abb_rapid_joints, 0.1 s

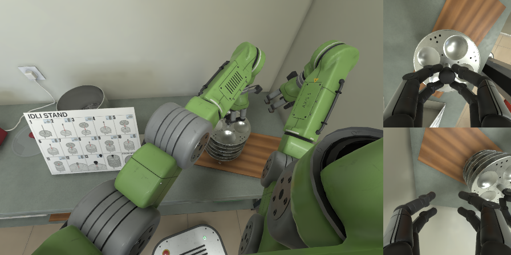R joints 46 -14 87 55 129 152 -11, 432 -484 289, 30 -1 -95, 2 100 0, 44, tips 18 -30 147, 18 30 146, -18 30 146, -18 -30 146. L joints -53 67 24 2 143 114 -167, 459 -307 249, 0 0 -100, -100 4 0, 15, tips 19 15 146, 18 -16 146, -18 -13 145, -18 12 145. Torso joints 764. Base. Camera 101 -27 799, 54 -18 -82, -32 -95 0
T_ROB_R: MoveAbsJ [45.8,-14.0,87.0,54.8,129.5,152.3,-11.4], vmax, fine, tool0;
T_ROB_R: g_MoveTo 43.6;
T_ROB_R: Set_thumb [18.4,-29.6,146.9];
T_ROB_R: Set_index [18.4,30.0,146.5];
T_ROB_R: Set_middle [-18.4,29.6,146.4];
T_ROB_R: Set_ring [-18.4,-29.6,146.3];
T_ROB_L: MoveAbsJ [-53.1,66.6,24.4,2.1,142.6,113.7,-166.7], vmax, fine, tool0;
T_ROB_L: g_MoveTo 15.0;
T_ROB_L: Set_thumb [19.1,15.3,146.0];
T_ROB_L: Set_index [18.4,-15.8,145.8];
T_ROB_L: Set_middle [-18.4,-13.4,145.2];
T_ROB_L: Set_ring [-18.4,12.5,145.2];
Set_torso [763.5];
Set_base [0.0,0.0,0.0];

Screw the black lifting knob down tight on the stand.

T_ROB_R: MoveAbsJ [45.8,-14.1,87.1,54.8,129.4,152.4,-11.4], vmax, fine, tool0;
T_ROB_R: g_MoveTo 43.4;
T_ROB_R: Set_thumb [18.4,-28.8,146.9];
T_ROB_R: Set_index [18.4,29.3,146.4];
T_ROB_R: Set_middle [-18.4,29.6,146.3];
T_ROB_R: Set_ring [-18.4,-29.2,146.2];
T_ROB_L: MoveAbsJ [-53.1,66.4,24.5,2.2,142.6,113.7,-166.4], vmax, fine, tool0;
T_ROB_L: g_MoveTo 28.0;
T_ROB_L: Set_thumb [18.1,20.7,146.5];
T_ROB_L: Set_index [18.4,-22.1,146.3];
T_ROB_L: Set_middle [-18.4,-21.6,146.2];
T_ROB_L: Set_ring [-18.4,21.8,146.3];
